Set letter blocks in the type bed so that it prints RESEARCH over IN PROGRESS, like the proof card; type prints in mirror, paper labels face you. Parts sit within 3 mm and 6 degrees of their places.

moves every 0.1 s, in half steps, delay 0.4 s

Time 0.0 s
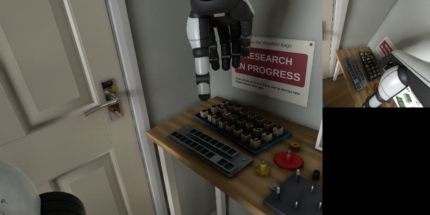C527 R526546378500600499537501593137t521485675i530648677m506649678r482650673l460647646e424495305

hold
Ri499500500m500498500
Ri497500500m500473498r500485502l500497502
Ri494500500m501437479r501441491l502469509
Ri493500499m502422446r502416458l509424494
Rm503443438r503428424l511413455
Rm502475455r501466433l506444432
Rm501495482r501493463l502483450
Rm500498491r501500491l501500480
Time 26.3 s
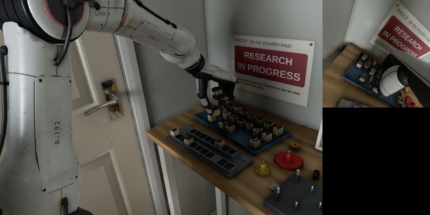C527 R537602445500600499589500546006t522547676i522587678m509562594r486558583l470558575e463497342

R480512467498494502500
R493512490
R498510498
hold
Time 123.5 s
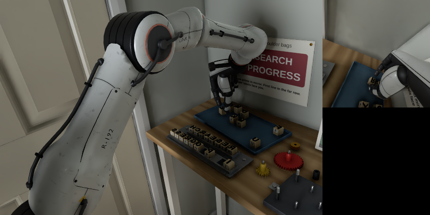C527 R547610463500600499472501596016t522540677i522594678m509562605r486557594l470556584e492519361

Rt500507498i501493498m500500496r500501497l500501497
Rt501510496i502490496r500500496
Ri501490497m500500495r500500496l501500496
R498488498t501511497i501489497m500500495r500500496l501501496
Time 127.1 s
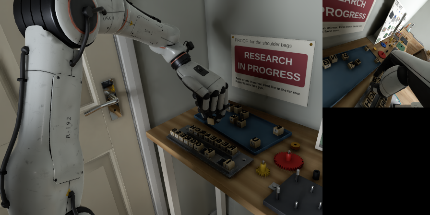C527 R531600427500600501573501431008t522546676i522586678m510564589r485561580l469560572e464502354

R480502457498590504500
R480500457498590504500
R480500457500590504500
R482502459500584502500
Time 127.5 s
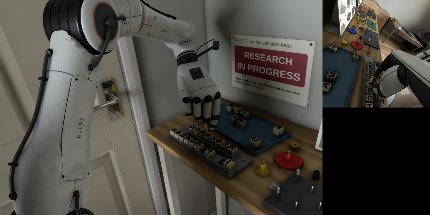C527 R526600418501600501514500401008t522546676i522586678m510564589r485561580l469560572e470508361

R484502463500574502500
R486502471500560504500
R491504479500540504500
R495506490500520502500
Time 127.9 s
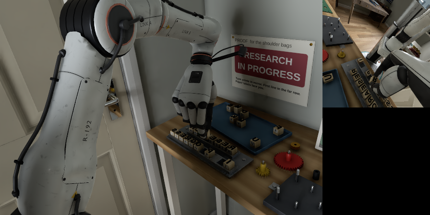C527 R522601409501600500448501414008t522546676i522586678m510564589r485561580l469560572e477509359

R496504496
R498502498
hold
hold
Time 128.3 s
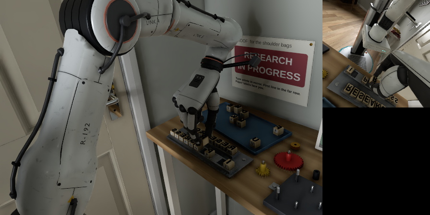C527 R520602404500600499420500440008t522546676i522586678m510564589r485561580l469560572e480507353

R500498498502500500500
hold
hold
R498510500
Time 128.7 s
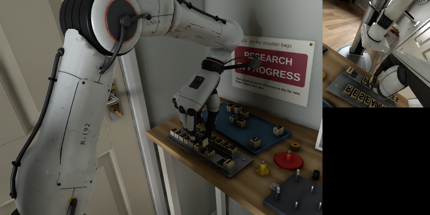C527 R520603404500600499419500441008t522546676i522586678m510564589r485561580l469560572e480507353

R498520502500502500500
R500528502
R500528500
R500522498502500500500
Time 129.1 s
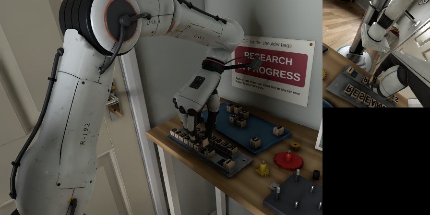C527 R520603404500600500419500441008t522546676i522586678m510564589r485561580l469560572e480507353

R498516498
R500512498
R498508498
R500504498
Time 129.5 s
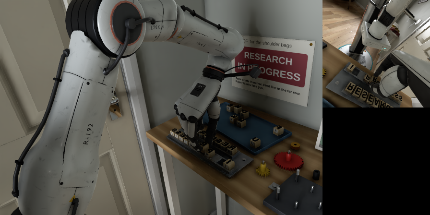C527 R520609405500600499419500442008t522546676i522586678m510564589r485561580l469560572e481508355

hold
hold
Rt501508498i501492498
Rt500503499i500497499
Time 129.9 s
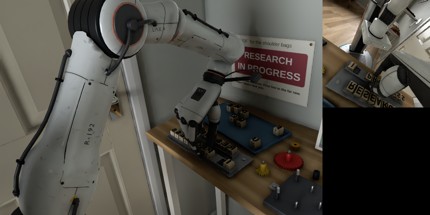C527 R520612405500600500419500442008t522546676i522586678m510564589r485561580l469560572e482509355

Rt500499500i500501500
Rt500499500i500501500
Rt500498500i500502500
Rt500498500i500502500
Rt500495500i499505500m500499502r500499502l500499502
R498498498i499506500m499501505r500500505l500500504
Rt500496500i499506500m499500507r500498505l500498505
Ri500502500m500496508r500497509l501497508
Rm500498509r500498507l501498505
R500490498t500499501m500501506r500501505l501500504
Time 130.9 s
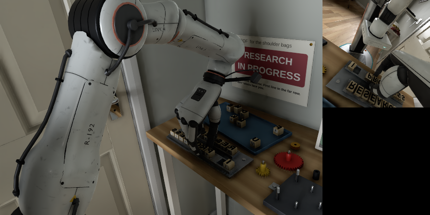C527 R520612405500600500419500442013t521543676i522590678m510564589r485561580l469560573e482509355

R498480498t500496501i500502500m499502505r500500503l501500502
R498470498r500500503
R500464500t500497500m500500503r500499502l500499502
R502464502500494500500m500499502r500499502l500499502
